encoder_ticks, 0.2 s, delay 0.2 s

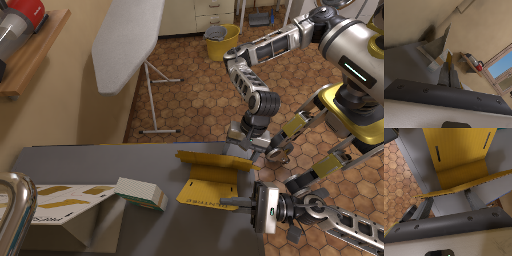R joints 76 10 -68 94 -123 95 19, 490 45 946, 38 18 -91, 78 -58 21, 75. L joints 45 53 -55 109 -34 -23 -48, 591 166 1022, 90 -41 15, -41 -70 58, 2. Torso joints 348. Base. Camera 650 262 1552, -10 -53 -84, -93 36 -11
2918,2161,1277,3116,652,3124,2264,75,2561,2648,1425,3293,1665,1787,1499,2,348,0,0,2048

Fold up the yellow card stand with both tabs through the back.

2884,2147,1294,3106,584,3093,2434,75,2554,2656,1434,3289,1653,1806,1505,0,348,0,0,2048
